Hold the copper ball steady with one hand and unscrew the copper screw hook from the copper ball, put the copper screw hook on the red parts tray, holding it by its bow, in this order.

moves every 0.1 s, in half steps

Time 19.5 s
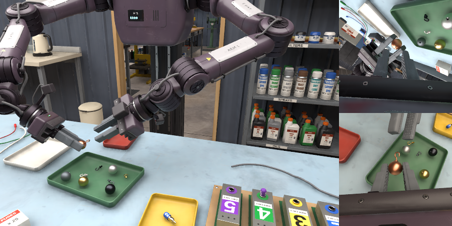C522 R438585397580559497514475404024e378504470 L449577397415553503528550418022e571515431

L488508504518480499500
L480510502524472499500
L474514505522474498500
L472514504513484499500
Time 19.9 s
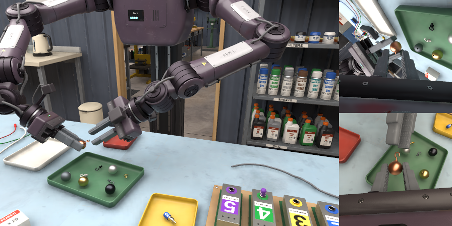C522 R438585397580559497514475404024e378504470 L445580398416554497542561433022e569519432

L478512500506494500500
L487508501
L493504501500500500478
hold
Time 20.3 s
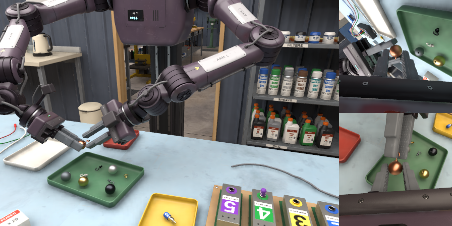C522 R438585397580559497514475404024e378504470 L442582398416554496543563436022e565521431

hold
hold
hold
hold
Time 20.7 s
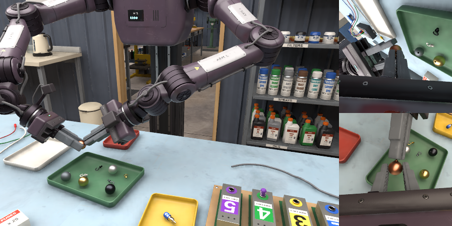C522 R438585397580559497514475404024e378504470 L442582398416554496543563436002e565521431

L501498503522486500500
L501498503559462503500
L501498503585446504500
L503498503594440504500
